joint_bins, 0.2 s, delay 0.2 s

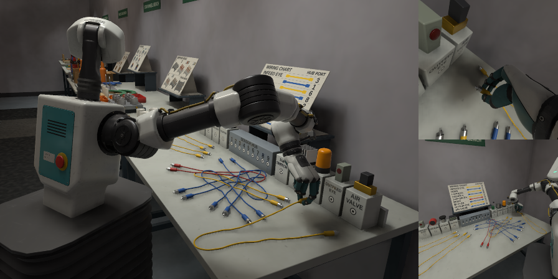R joints -11 117 89 -95 89 -54, 380 -560 74, 0 0 -100, -51 -86 0, 9, tips 14 33 124, 24 57 125, 6 57 125, -10 43 56, -22 42 51. Torso joints 193. Base. Camera -526 -777 522, 81 51 -29, 54 -84 3

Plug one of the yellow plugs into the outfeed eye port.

107 138 109 144 115 119 0 128 128 128 128 128 128 128 128 128 128 128 128 128 128 128 128 128 128 128
